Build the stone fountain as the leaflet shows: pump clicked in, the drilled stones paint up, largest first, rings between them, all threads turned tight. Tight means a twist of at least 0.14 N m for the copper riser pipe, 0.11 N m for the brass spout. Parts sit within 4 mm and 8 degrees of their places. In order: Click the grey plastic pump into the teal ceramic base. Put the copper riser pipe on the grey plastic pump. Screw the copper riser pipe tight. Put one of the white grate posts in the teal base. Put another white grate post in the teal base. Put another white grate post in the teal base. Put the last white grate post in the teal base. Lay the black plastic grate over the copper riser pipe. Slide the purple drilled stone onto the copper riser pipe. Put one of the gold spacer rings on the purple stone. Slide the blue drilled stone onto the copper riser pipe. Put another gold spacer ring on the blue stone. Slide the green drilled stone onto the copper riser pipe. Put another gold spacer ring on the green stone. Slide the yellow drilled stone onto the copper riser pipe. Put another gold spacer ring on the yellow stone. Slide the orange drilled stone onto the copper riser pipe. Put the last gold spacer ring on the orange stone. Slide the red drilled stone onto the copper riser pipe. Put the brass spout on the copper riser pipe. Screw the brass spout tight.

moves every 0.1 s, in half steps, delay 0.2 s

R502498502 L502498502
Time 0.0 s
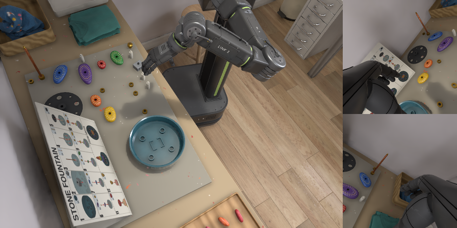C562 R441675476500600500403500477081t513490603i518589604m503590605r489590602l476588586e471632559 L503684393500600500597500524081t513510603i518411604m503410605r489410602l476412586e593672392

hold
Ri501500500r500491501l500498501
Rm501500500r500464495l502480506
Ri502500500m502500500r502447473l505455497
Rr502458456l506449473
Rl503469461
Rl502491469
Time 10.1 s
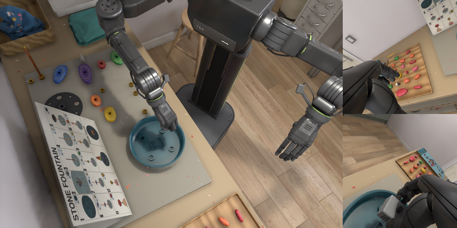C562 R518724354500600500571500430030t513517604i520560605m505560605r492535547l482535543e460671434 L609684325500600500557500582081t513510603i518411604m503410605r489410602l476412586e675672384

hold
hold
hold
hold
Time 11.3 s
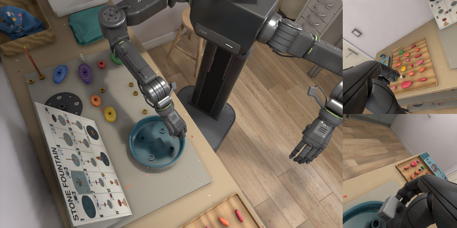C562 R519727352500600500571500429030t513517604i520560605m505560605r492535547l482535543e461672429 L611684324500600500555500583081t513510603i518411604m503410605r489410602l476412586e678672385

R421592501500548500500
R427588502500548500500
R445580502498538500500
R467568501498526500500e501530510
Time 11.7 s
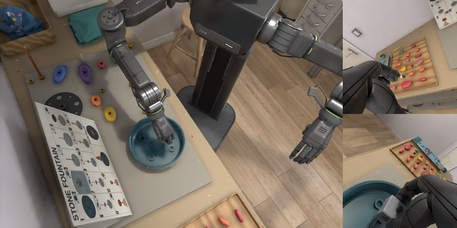C562 R507741352500600501551500414030t513517604i520560605m505560605r492535547l482535543e459678433 L611684324500600500555500583081t513510603i518411604m503410605r489410602l476412586e678672385

R485546504e504518501
R493524503
hold
hold
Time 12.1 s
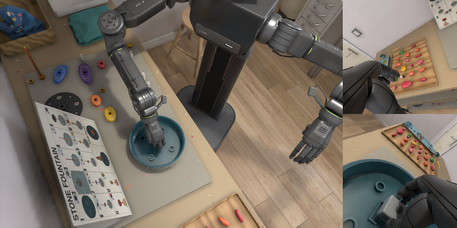C562 R504748352500600500544500410030t513517604i520560605m505560605r492535547l482535543e459682435 L611684324500600500555500583081t513510603i518411604m503410605r489410602l476412586e678672385

R500498502
hold
R500498502500500502500
R502498502503500507500
R502500502505500511500
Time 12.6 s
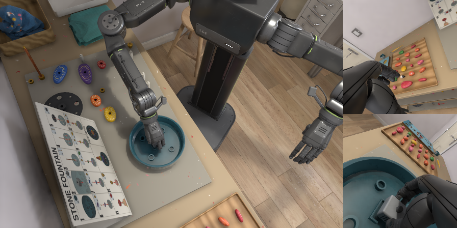C562 R504749352500600500544500410030t513517604i520560605m505560605r492535547l482535543e459682435 L611684324500600500555500583081t513510603i518411604m503410605r489410602l476412586e678672385

R504500501509500520500
R504500499510500526500
R504500499510500528500
R504500501509500523500
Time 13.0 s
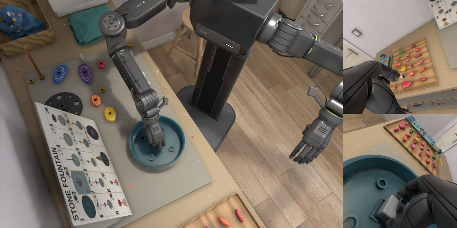C562 R504749351489599505543509410030t513517604i520560605m505560605r492535547l482535543e461680431 L611684324500600500555500583081t513510603i518411604m503410605r489410602l476412586e678672385

R502504502506500515500
R502508502503500508500
R500510502
R502508502
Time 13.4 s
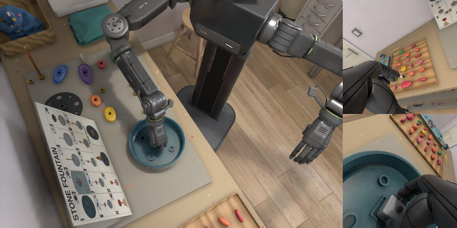C562 R504750351481598508542515411030t513517604i520560605m505560605r492535547l482535543e463679428 L611684324500600500555500583081t513510603i518411604m503410605r489410602l476412586e678672385

R504506501500500498500
R508502501499500496500
R504502503493500489500
R497502506491500480500t502532488i498482495m500484494r499501500
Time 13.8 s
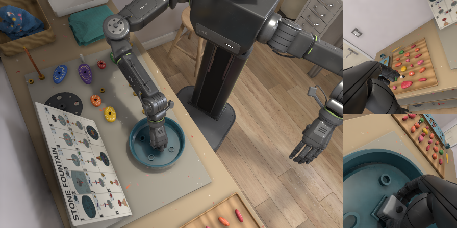C562 R505751351482598508542515411030t513517604i520560605m505560605r492535547l482535543e464680427 L611684324500600500555500583081t513510603i518411604m503410605r489410602l476412586e678672385

R493504507486500472500
R491506507486500470500
R491506507489500476500
hold
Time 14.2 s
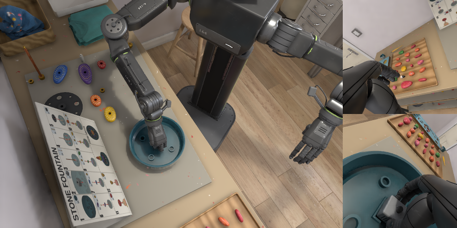C562 R505752351496600501544503410030t512517604i519559605m505560605r491536547l482535543e461683432 L611684324500600500555500583081t513510603i518411604m503410605r489410602l476412586e678672385

hold
hold
hold
hold
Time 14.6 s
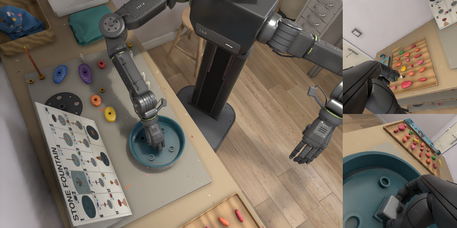C562 R504753352500600500544500410030t512517604i519559605m505560605r491536547l482535543e460684434 L612684324500600500555500583081t513510603i518411604m503410605r489410602l476412586e678672385

R497504504
R497508504
R500512502
R500514502
R500520502
